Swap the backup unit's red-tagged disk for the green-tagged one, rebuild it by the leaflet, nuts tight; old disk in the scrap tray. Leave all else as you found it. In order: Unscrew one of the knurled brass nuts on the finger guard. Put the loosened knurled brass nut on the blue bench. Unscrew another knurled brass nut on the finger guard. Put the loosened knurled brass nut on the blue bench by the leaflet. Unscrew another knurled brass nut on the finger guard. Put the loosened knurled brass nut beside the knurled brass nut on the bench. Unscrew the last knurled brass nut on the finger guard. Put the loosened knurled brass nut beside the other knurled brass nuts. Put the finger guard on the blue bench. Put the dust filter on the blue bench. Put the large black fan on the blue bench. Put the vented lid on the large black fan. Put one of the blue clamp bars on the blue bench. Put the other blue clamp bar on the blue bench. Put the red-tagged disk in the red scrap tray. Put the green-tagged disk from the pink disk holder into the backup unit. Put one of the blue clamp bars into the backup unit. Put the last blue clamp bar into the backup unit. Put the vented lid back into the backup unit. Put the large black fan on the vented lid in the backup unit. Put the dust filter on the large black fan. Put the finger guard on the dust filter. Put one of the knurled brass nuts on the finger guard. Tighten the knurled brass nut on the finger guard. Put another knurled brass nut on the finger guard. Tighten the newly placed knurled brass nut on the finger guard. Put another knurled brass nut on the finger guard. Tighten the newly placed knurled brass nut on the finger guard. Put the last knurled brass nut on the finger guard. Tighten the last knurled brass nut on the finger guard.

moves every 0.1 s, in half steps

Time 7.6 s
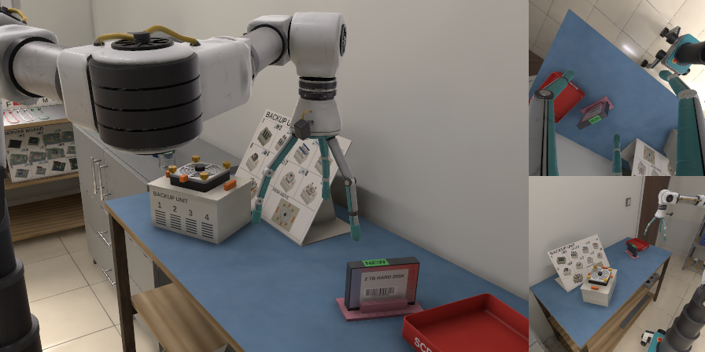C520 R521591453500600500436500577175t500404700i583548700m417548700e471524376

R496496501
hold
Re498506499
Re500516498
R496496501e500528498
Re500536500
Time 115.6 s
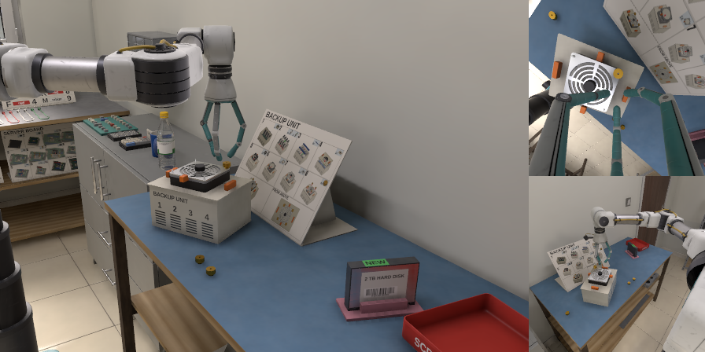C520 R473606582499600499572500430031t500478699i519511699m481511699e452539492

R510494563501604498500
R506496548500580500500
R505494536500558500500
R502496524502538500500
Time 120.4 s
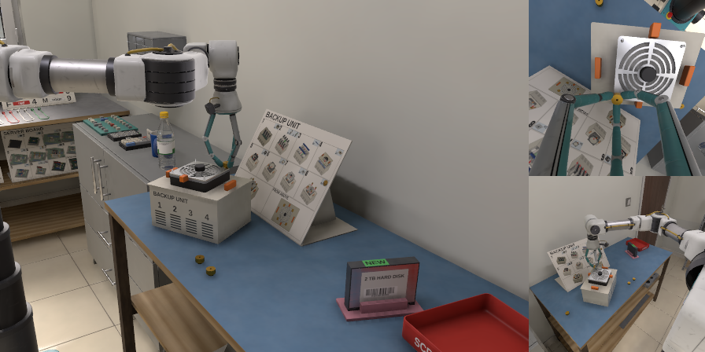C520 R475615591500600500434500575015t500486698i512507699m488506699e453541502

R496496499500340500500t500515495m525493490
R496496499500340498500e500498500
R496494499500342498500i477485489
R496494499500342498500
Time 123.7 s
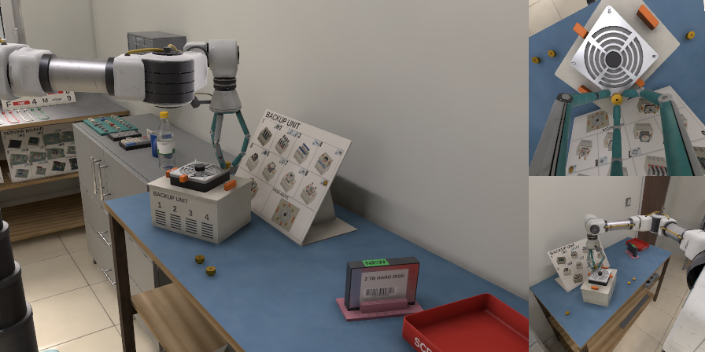C520 R475615591500600500543500590028t500479700i518510699m482510700e453541502

R496496501500654500500
R498496500500656500500
R498496500500656500500e500502498
R498498500500656500500
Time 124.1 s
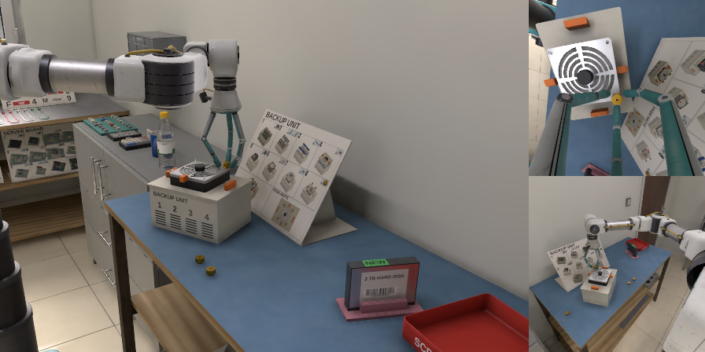C520 R475615591500600500597501525028t500479700i518510699m482510700e453542502

R496496501500654500500
R496498501500654498500e500500494
R496498501500654498500
R498498499500656500500
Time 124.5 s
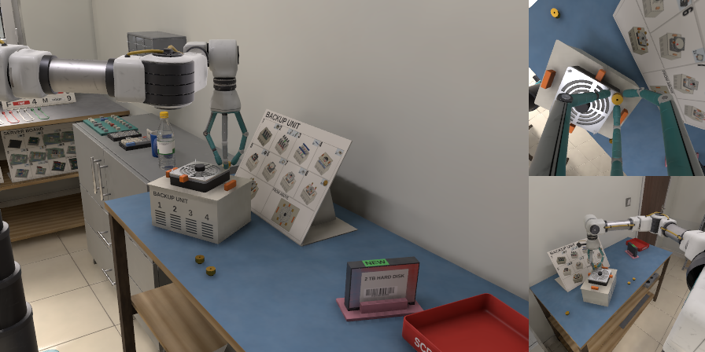C520 R475615591500600500588500452028t500479700i518510699m482510700e453542502

R498496500500648500500
R496496499500608500500
R496498501
hold
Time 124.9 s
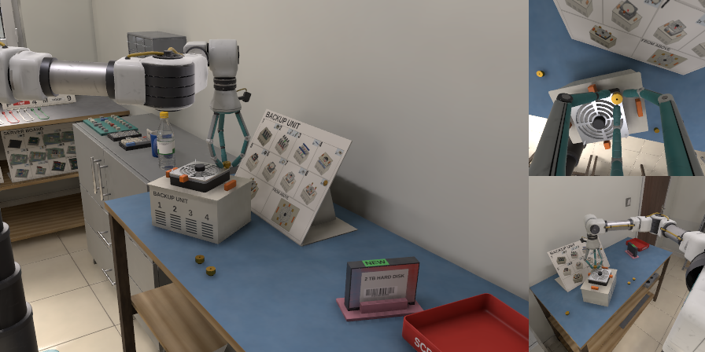C520 R475615591500600500528500404028t500479700i518510699m482510700e453543502

hold
hold
hold
Rt500505500i496498500m505497500
hold
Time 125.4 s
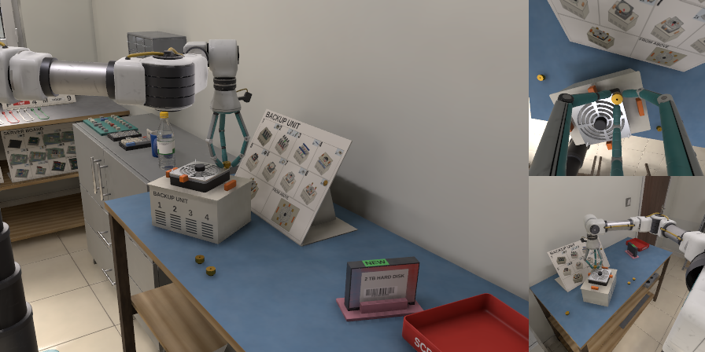C520 R475615591500600500526500404022t500482700i516509699m485508700e453543502

Rt500505500i496498500
R498498500500492500500t500503499i497498499m504498498
R498498500500452500500t500508497i490495496m511494495e499494496
R496498499500402500500t500513495i484491494m517490493
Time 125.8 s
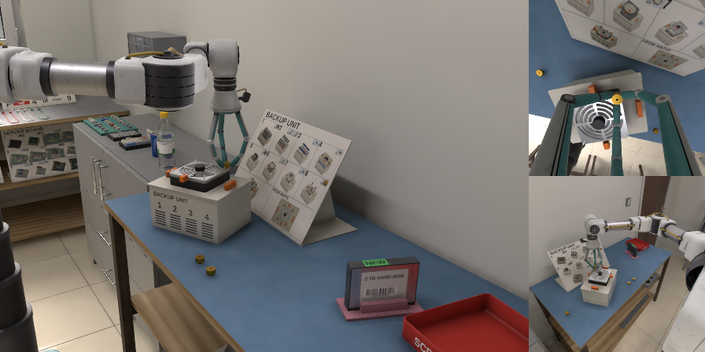C520 R475615591500600500538500408017t500485699i513508699m487506699e453543502

R496496499500364500500t500514495i483490493m518490493
R496496499500348500500t500511496i487490495m517493494e500498498
R498496500500342500500t500509497i489491495m515495495
R498496500500340500500t500511496i487490494m517494494
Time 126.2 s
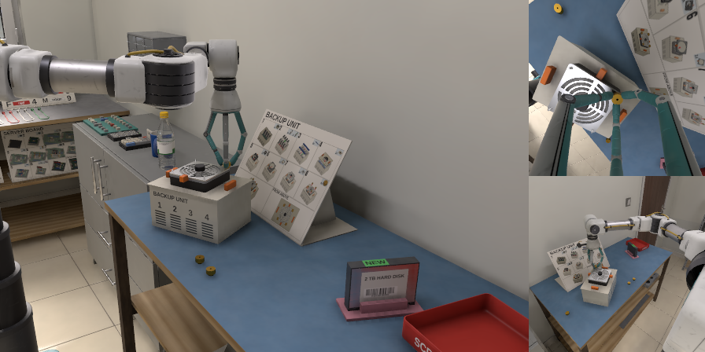C520 R475615591500600500590500456016t500486698i513508699m488506699e453542502

R498496500502340500500t500512496i485489493m518493493e501496496
R496496501502340500500t500513496i484488493m520493493
R496496501500340500500
R496496501500340500500e500494498
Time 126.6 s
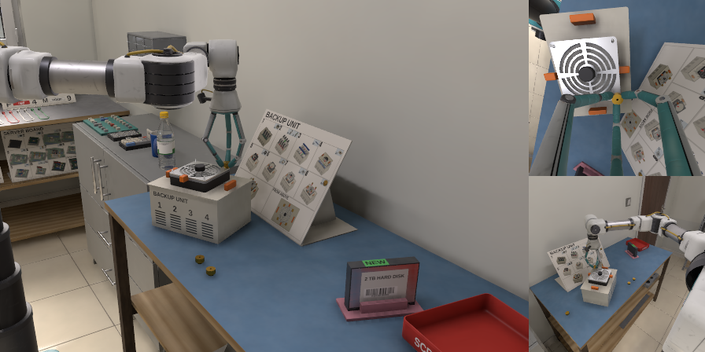C520 R475615591500600500585500553015t500486698i513508698m488506699e453542501

R497496503500340500500
R497496503500340500500
R496496501500340498500
R496496501500340498500e500498500
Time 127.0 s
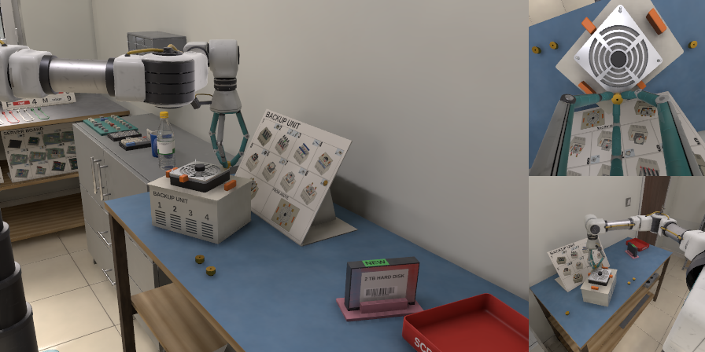C520 R475615591500600500511500599015t500486699i513508698m488506699e453541502

R494496501500340500500
R494496501500340500500
R494496501500340500500e500498500
R494496501500340500500i485487493m521494492
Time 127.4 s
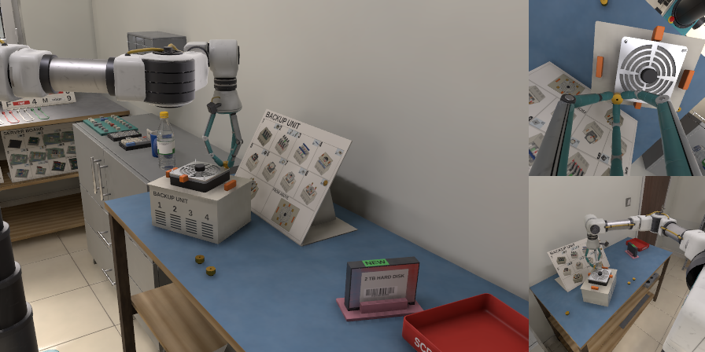C520 R475615591500600500438500578015t500486699i513508698m488506699e453541502

R494496500500340498500
R494496500500340498500e500500502
R496496499500340498500
R496496499500342500500
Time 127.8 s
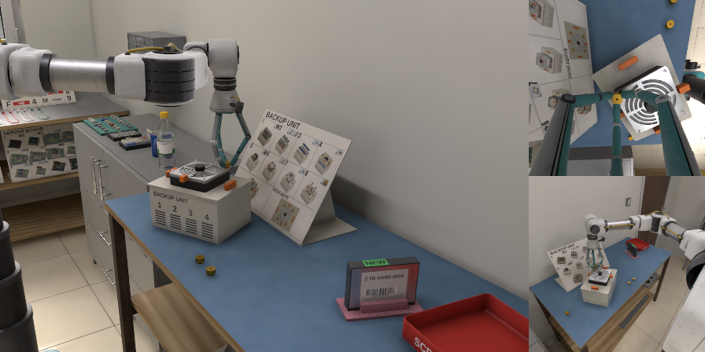C520 R475615592500600500401500489015t500486699i513507698m489506699e453541502

R496498499500342500500e500498502
R496498499500340500500
R496496499500340498500
R498496499500348498500e500500500
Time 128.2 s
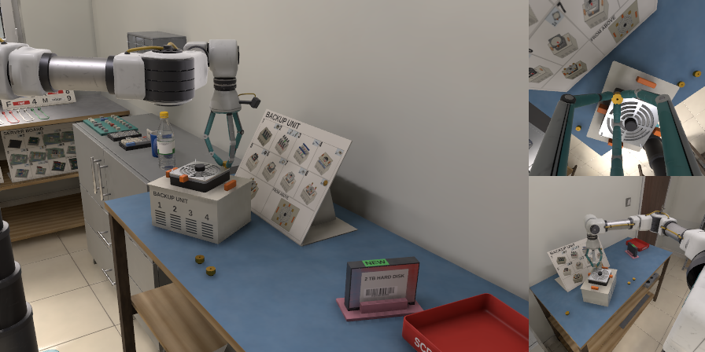C520 R475615591500600500446500416015t500486699i514507699m489507699e453541502

R498496499500390498500i482489493m519493493
hold
R498498499500476500500
R498498499500494500500t500508497i488492495m513497495
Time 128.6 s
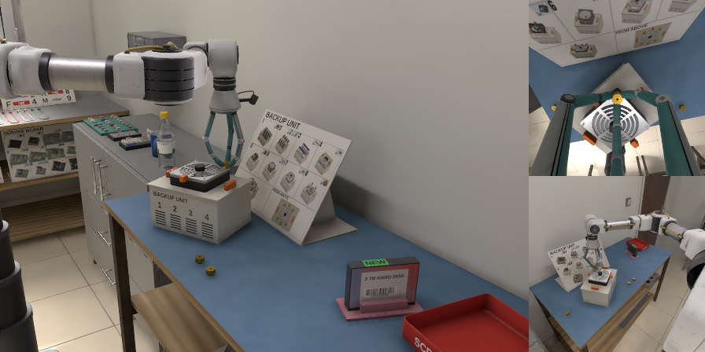C520 R475615591500600500481500402016t500486699i514507699m489507699e453540502

Rt500509497i487491495m514496495
Rt500511496i485490494m516495494
Rt500506498i492495497m508497497
Rt500501500i500501500m501500500
R498496500500526500500t500499500i501501500m499501500
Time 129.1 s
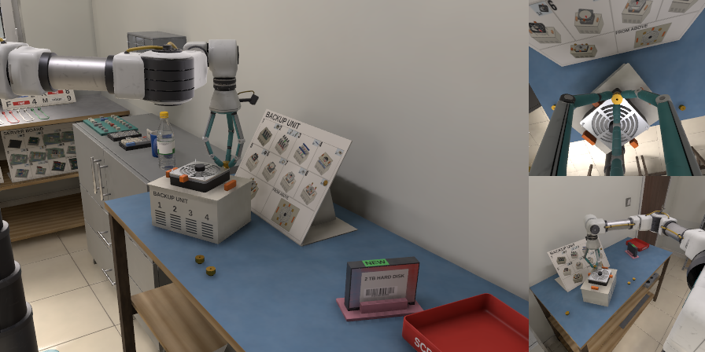C520 R475615591500600500481500402018t500484699i514508699m487507699e453540502

R498498500500574500500t500499500i501501500m499501500e500500502
R498498500500618500500t500498500i502501500m499501500
R496498501500646500500t500498500i502501500m498501500
R496496501500656500500m498501500e500502502
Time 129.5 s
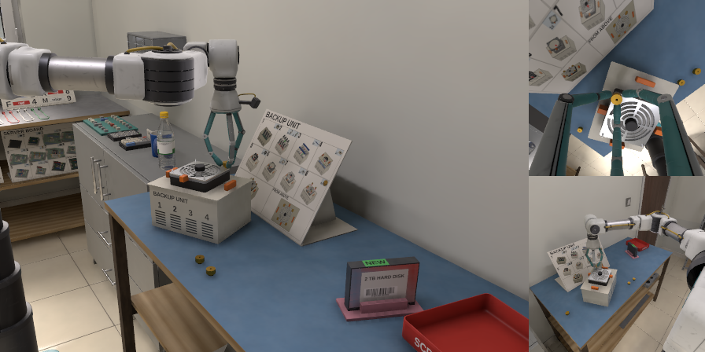C520 R475615591500600500427500432023t500482699i517509699m485509699e453541502

R496498501500658500500
R496498501500660500500t500499500m498501500e500500502
R496498501500660500500t500498500i501501500m498501500
R498498500500660500500m498501500e500502502
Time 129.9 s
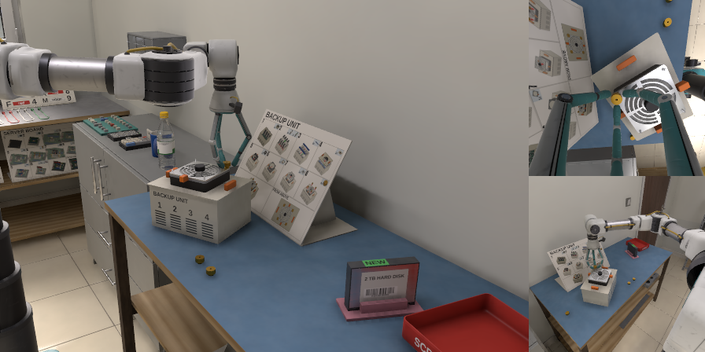C520 R475615591500600500401500515027t500480699i517510699m483510699e453541502

R498498500500660500500
R498498500500660500500e500502502
R496496501500660500500
R496496501500658500500e500502502
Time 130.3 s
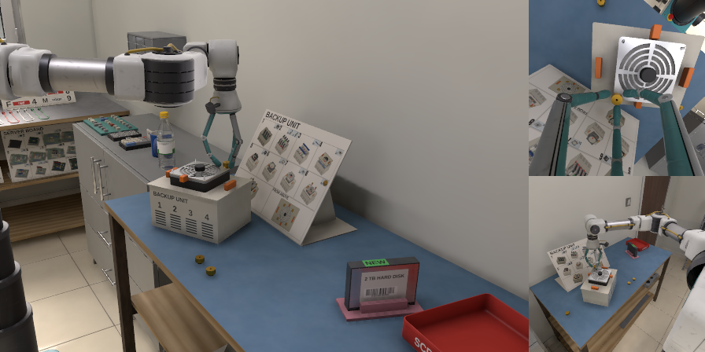C520 R475615591500600500450500587028t500480699i518510699m482510699e453541502

R496498501500658500500
R496498501500660500500e500502498
R498498500500660500500
R498496500500660500500e500500498
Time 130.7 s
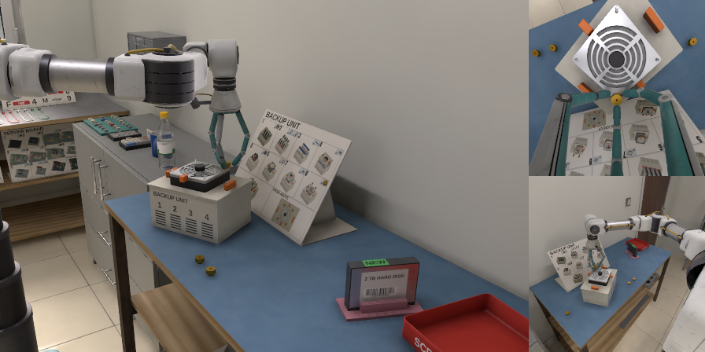C520 R475615591500600500536500593028t500480699i518510699m482510699e453541502

R496498501500660500500
R496498501500660500500e500500500
R496498501500660500500
R498496500502660500500
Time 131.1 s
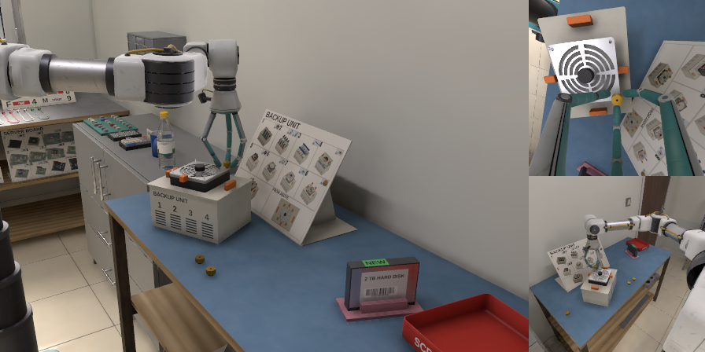C520 R475615591500600500595500530028t500480699i518510699m482510699e453542502

R498496500502660500500e500502494
R498498499500660500500
R498496499500658500500
R496498501500658500500
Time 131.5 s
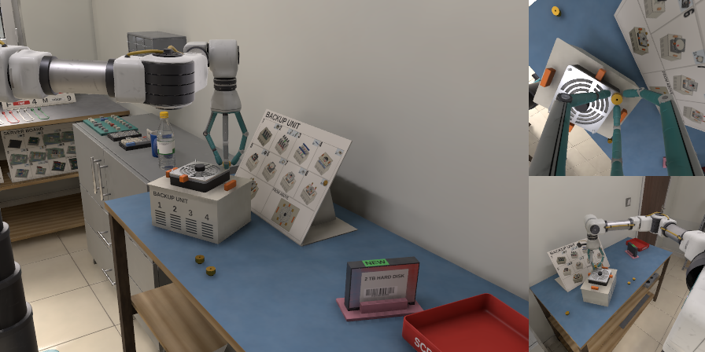C520 R475615591500600500589500454028t500480699i518510699m482510699e453542502

R496498501500660500500e500504498
R496498501500634500500
R496496501500586500500
hold
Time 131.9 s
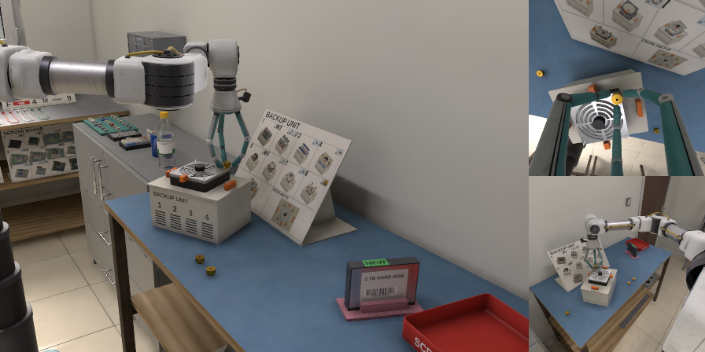C520 R475615591500600500531500405028t500480699i518510699m482510699e453543502

hold
hold
hold
Rt500502500i499500500m502499500
Rt500504500i497498500m504498500
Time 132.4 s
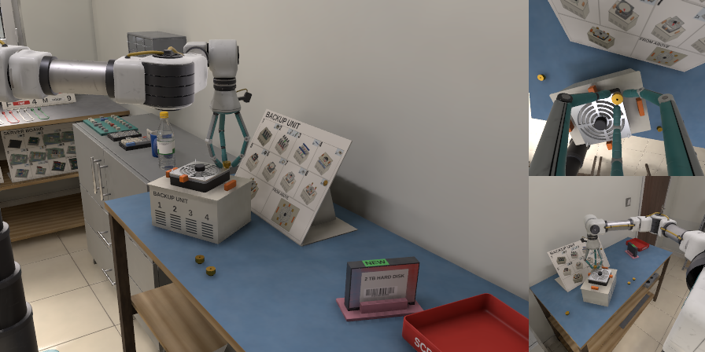C520 R475615591500600500526500404028t500480699i518510699m483510699e453543502

Rm504498500
R498498500500492500500t500504500i497498500m503498500
R498498500500450498500t500501500i499500500
R498498500500402498500t500505499i493496498m507496498
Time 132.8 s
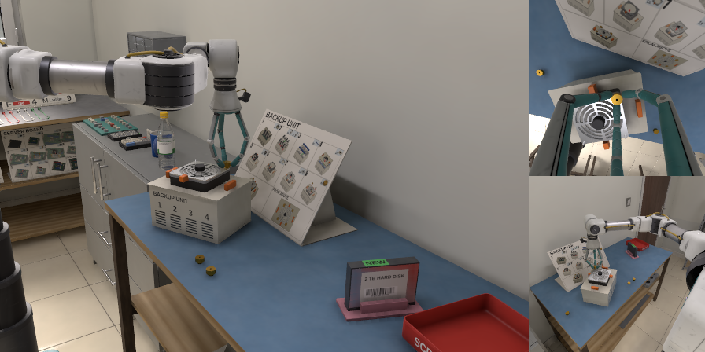C520 R475615591500600500539500408020t500484699i515509699m486508699e453543502

R496498501500364498500t500507497i490494496m510494496e500498500
R496498501500348500500i491495497m510495496
R496496501500342500500t500508497i491494496m512495495
R496496499500340500500t500509497i489493496m514494495e500496500
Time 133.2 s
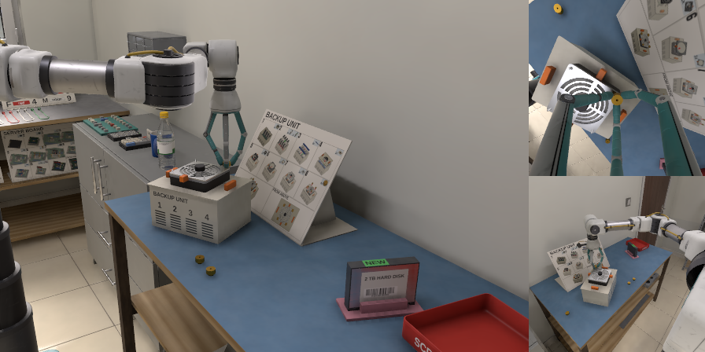C520 R475615591500600500590500457017t500486698i513508698m487507699e453543502

R498496499500340500500t500510497i487492495m515492494
R498496500500340500500t500511496i485491494m517491493
R498496500500340500500t500512496i484491494m518490493e500498502
R496496501500340500500
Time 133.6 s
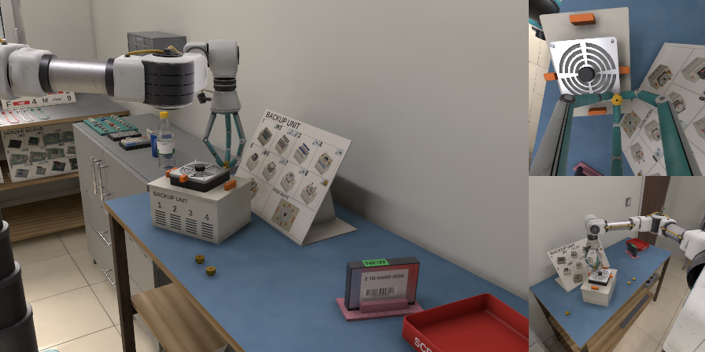C520 R475615591500600500584500554016t500486698i513507698m487507699e453542502

R496496501500340498500e501492498
R496496501500340498500
R496496501500340500500
R498496500500342500500e500498500
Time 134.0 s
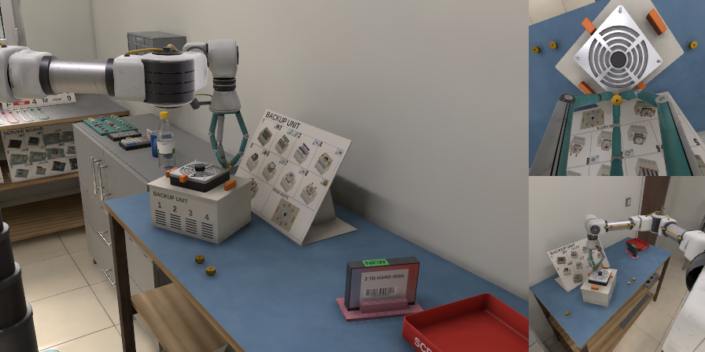C520 R475615591500600500522500598016t500486698i512507698m487507699e453541502

R498496500500342500500
R496496501500340498500
R496498501500340498500e500496500
R496496501500340498500
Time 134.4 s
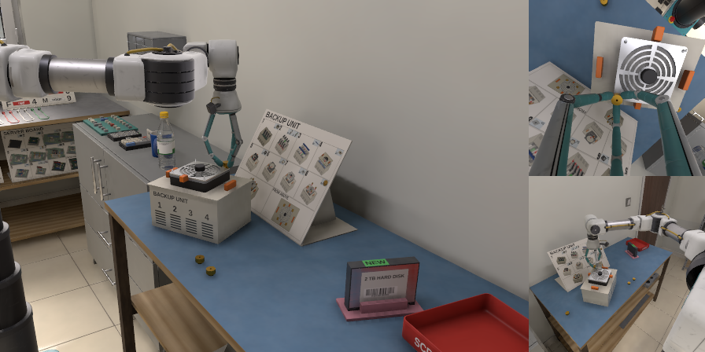C520 R475615591500600500429500571016t500486698i512507698m487506699e453541502

R496496501500340500500
R496496501500340500500i485491494m519492492
R496498501500340500500e500498500
R496496501500340498500
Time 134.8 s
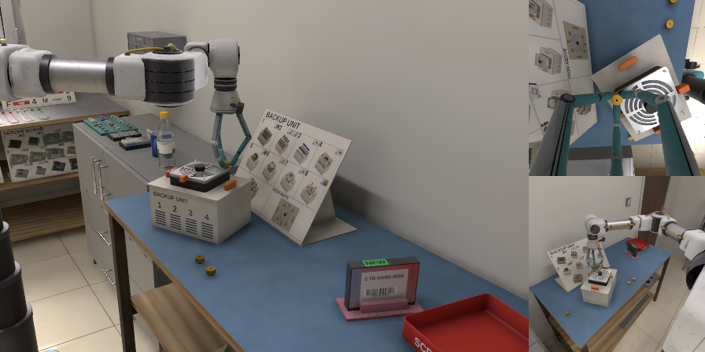C520 R475615591499600500401499489016t500486698i513507698m488507699e453541502

R496496501500340498500
R496496501500340498500
R496496501500340498500e500498502
R496496499500348500500
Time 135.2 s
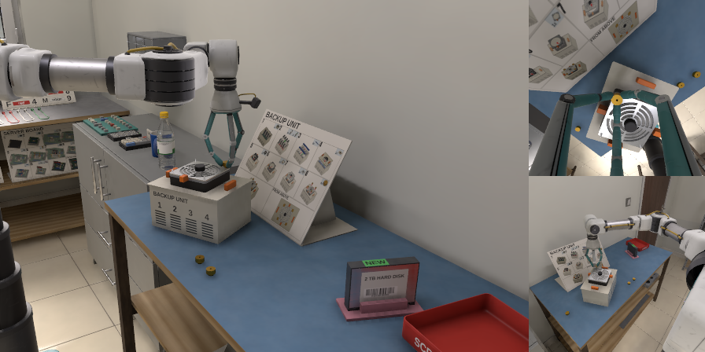C520 R475615591500600500447500415016t500486698i513507698m488507699e453541502

R496496499500390500500
R496498499500438500500
hold
Rt500507498i490496496m512494495
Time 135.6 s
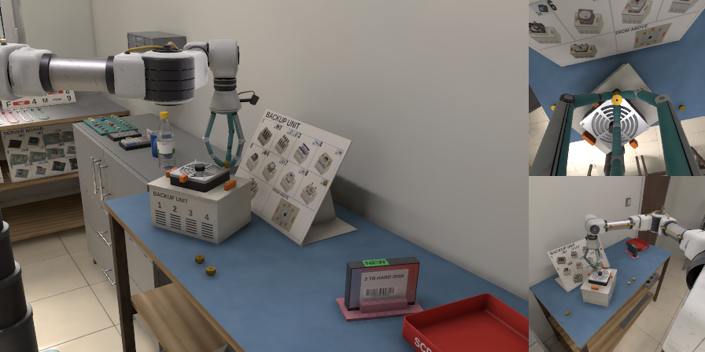C520 R475615591500600500481500402016t500486698i513507698m488507698e453540502

Rt500509498i488495496m514493495
Rt500510497i485494495m515492494
Rt500505498i492497497m508496497
Rt500500499i500499500m500501500
R496496501500524500500t500499500i501500500m499501500
R496496501500568500500t500499500i501501500m499501500
R496496501500610500500t500498500i501502500m498501500e500502502
